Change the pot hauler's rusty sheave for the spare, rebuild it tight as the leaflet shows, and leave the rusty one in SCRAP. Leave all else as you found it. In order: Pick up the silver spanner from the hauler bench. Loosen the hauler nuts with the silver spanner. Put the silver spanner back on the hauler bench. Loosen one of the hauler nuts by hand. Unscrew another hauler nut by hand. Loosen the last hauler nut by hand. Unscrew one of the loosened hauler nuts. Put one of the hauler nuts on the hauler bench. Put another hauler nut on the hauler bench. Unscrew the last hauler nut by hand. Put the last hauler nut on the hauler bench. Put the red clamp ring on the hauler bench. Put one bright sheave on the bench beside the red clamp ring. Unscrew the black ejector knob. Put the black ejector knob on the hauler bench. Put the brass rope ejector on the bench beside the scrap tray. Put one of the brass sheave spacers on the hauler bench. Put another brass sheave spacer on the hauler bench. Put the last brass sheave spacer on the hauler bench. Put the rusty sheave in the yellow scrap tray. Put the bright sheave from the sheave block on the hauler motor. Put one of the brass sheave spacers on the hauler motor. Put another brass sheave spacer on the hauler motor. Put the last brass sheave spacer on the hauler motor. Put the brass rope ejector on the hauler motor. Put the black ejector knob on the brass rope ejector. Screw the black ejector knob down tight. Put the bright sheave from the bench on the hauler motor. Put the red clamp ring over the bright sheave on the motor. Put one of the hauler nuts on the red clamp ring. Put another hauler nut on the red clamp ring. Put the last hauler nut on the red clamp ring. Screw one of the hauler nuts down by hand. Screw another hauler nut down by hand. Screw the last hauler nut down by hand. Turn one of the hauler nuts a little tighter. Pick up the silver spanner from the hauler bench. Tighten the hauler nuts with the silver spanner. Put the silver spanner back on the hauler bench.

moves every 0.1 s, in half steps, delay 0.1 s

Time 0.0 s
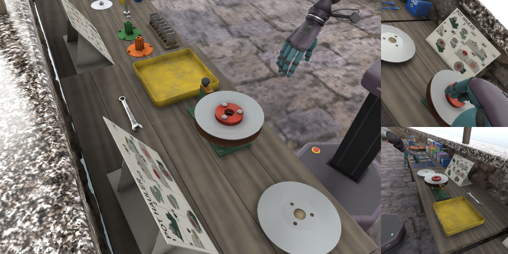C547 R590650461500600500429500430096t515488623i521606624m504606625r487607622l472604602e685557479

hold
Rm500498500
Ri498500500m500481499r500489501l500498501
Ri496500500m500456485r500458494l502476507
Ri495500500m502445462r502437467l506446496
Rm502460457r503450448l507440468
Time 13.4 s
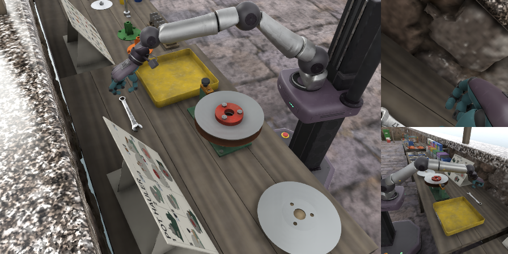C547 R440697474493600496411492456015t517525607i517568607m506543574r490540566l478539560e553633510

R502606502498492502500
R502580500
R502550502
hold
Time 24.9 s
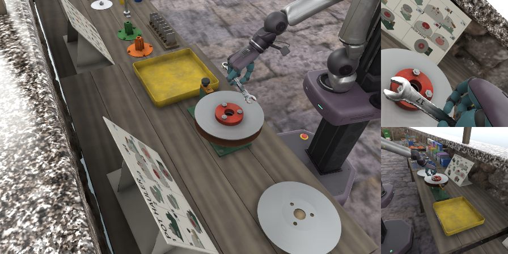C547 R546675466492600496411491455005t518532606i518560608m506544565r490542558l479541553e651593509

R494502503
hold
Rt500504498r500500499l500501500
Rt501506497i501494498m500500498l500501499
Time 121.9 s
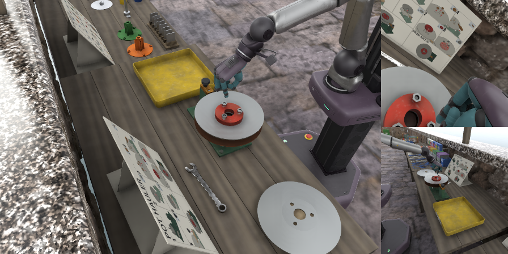C547 R533674451500600500410500456000t521544580i518548625m506544574r490540566l478538560e636597497

R506536489489500518500
R508544486488500522500
R508550490489500520500
R507548495493500515500
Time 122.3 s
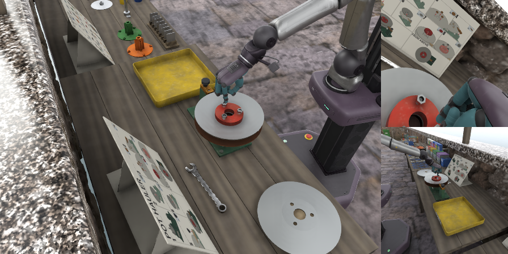C547 R533680449490599495411488456000t521544580i518548625m506544574r490540566l478538560e637597498

R507536507
R511520518
R515506526
R515500530
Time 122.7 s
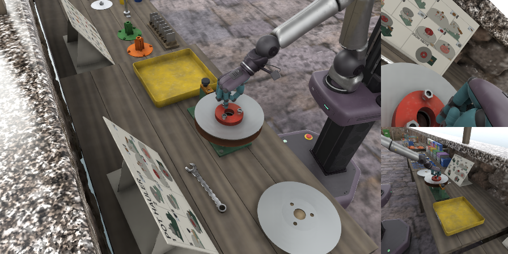C547 R534685450486599493411485457000t521544580i518548625m506544574r490540566l478538560e636597498

R510498533
R500498536
R488498539i499500500
R479498534
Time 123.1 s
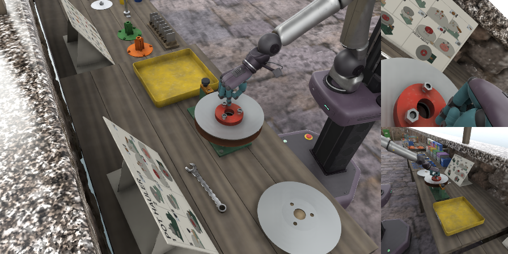C547 R536685454486599493411484457000t521544580i518544623m506544574r490540566l478538560e638596502

R473498521i499504501
R471498509i499505502
R473496497i499505502
R479498483
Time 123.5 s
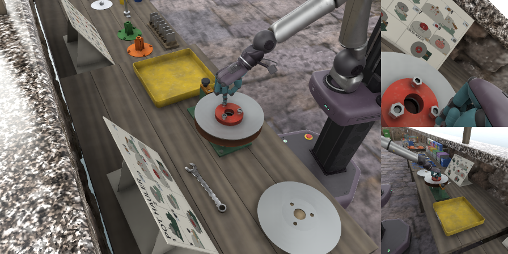C547 R532685457486599493411484457000t521544580i518545623m506544574r490540566l478538560e636596502

R489498473i499505502
R501498469
R513498471
R522498474
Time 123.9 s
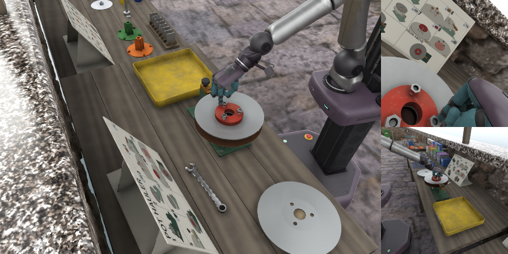C547 R530685453486599493411484457000t521544580i517551625m506544574r490540566l478538560e634597500

R528500483i500499500
R532500495
R528500509i500497499
R524498520i500497499
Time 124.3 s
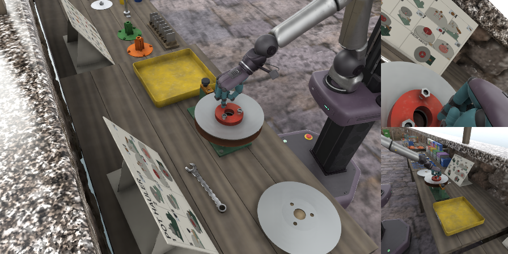C547 R534685450486599493411484457000t521544580i516552626m506544574r490540566l478538560e637597499

R513498530i500497499
R502498536
R489498541
R479498534i499500500
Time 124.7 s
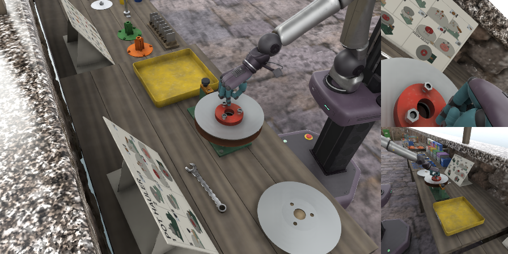C547 R536685454486599493411484457000t521544580i518545623m506544574r490540566l478538560e638596501

R475498521i499501500
R473498509i499502501
R475498496
R481500485i499502501
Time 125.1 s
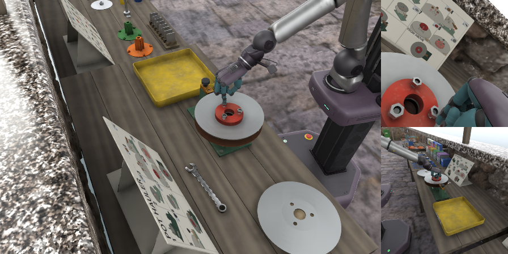C547 R532685457486599493411484457000t521544580i517546624m506544574r490540566l478538560e636596502

R490498475
R501498471
R513498471
R522498474
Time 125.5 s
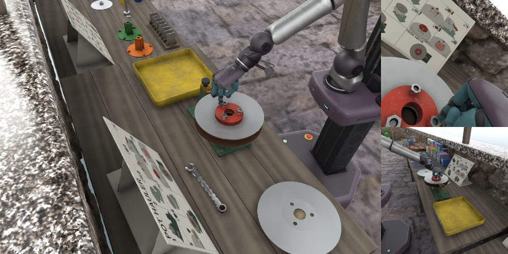C547 R530685453486599493411484457000t521544580i517550625m506544574r490540566l478538560e634597500

R528498485
R530500495i501495498
R528500509i501495498
R522500521
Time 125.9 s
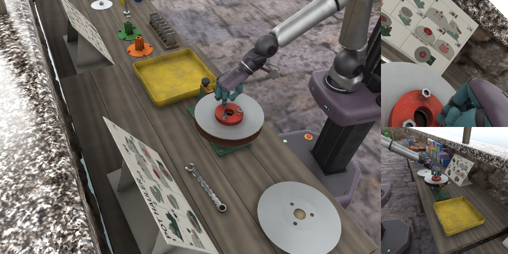C547 R534685450486599493411484457000t521544580i517548625m506544574r490540566l478538560e636597499

R513498530i500498499
R502498536i500499500
R492498534i500500501
R482498527
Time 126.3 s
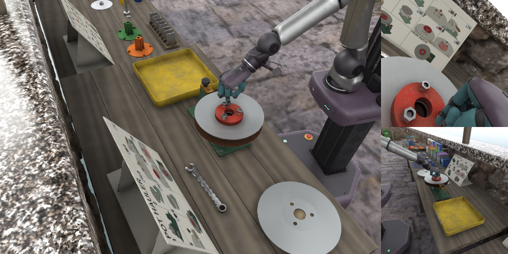C547 R535685454486599493411484457000t521544580i518544623m506544574r490540566l478538560e638596501

R477498518i499502501
R473498509i499501500
R472498505i499502501
R475496506i499503501e483506493
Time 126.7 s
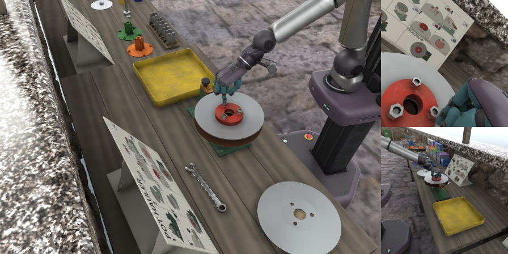C547 R531685457486599493411485457000t521544580i518545623m506544574r490540566l478538560e635597502

R483476505
R494454499501500496500
R507444485504500489500i500501500
R519442470509500480500
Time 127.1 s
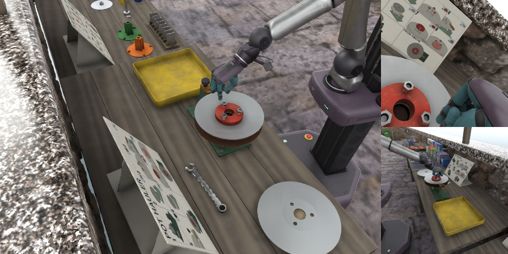C547 R529681457487599493411485457000t521544580i517548624m506544574r490540566l478538560e635597501

R522454464510500478500
R521466468511500480500i500498500
R515480481508500486500
Ri500499500
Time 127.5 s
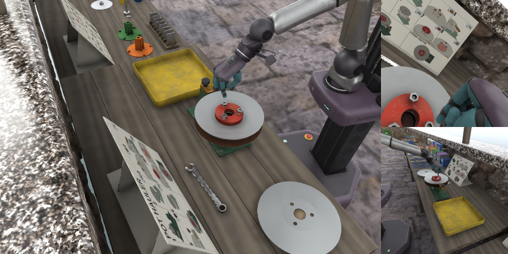C547 R532674452498600498410497456000t521544580i517547624m506544574r490540566l478538560e636597498

Ri500501500
R502498500
hold
hold
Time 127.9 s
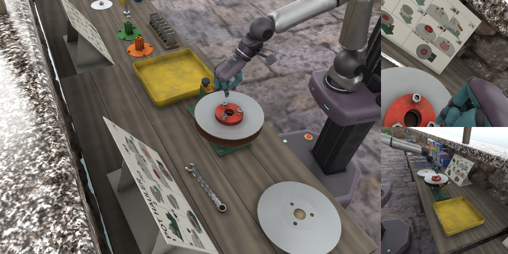C547 R533674451500600500410500456000t521544580i518545624m506544574r490540566l478538560e636597497

hold
Rt500501507i499510503
Rt498493527i497529505
Rt496470542i497546503
Rt495447533i499549497l501501500
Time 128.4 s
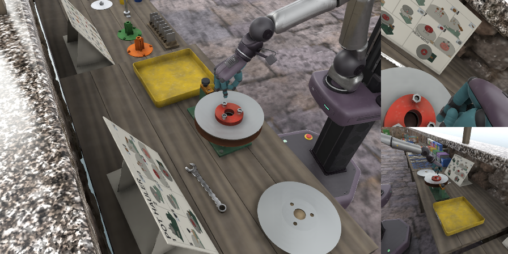C547 R533674451500600500410500456000t520542599i516562628m506544574r490540566l478538560e636597497

Rt497456516i500535495
Rt498473501
Rt499489498
Ri500503499
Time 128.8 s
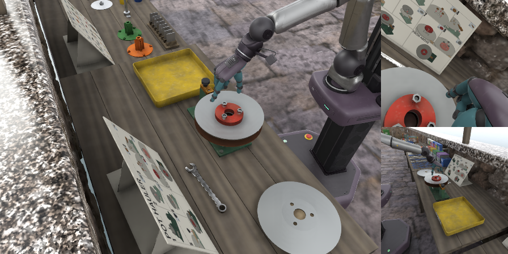C547 R533674451500600500410500456065t516493624i515603625m506544574r490540566l478539560e636597497

hold
R502494502t500510501i500494501
R502476502t500516500i500489502
R501460504500496500500t500516496i500487501
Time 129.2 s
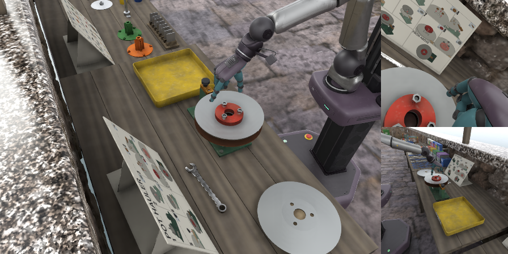C547 R533674451500600500410500456063t515494624i515601625m506544574r490540566l479539560e636597497

R497468509500484500500t500513489i500488494
R494496513500472500500t501512484i500489489
R494538513500462500500t501511487i501488483
R496570511500460500500t501513493i501490488
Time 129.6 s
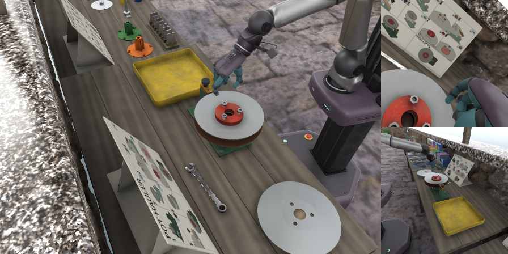C547 R532671452500600500416500446032t516515609i516581614m506544574r490540566l479539560e634597499

R499578506500466500500i501490494
R501566504500474500500t501504500i501492499
R500542502500484500500
R500522502t500499500
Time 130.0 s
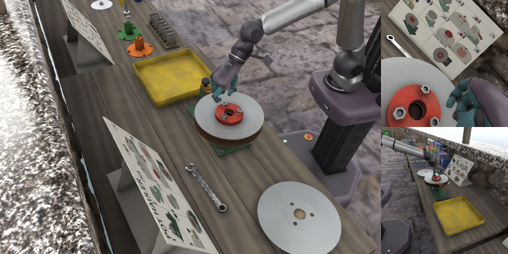C547 R532681453500600500425500434019t517523607i517570608m506544574r490540566l479539560e629599501

R502508502t500500499
Ri500498499
Rt500505499i501494498m500500498r500500498l500500498
Rt500501500i500501500m500500501r501500500l501500500
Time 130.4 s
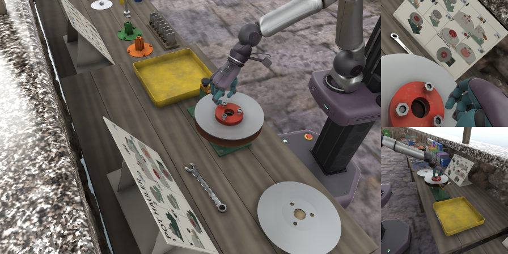C547 R532683453500600500426500432017t517523606i517568607m506544574r490540566l479539560e628600502

R500500502i500502501m500500501r500500501
R500512502r500500501l500500501
R500524502
R502530502498500500500
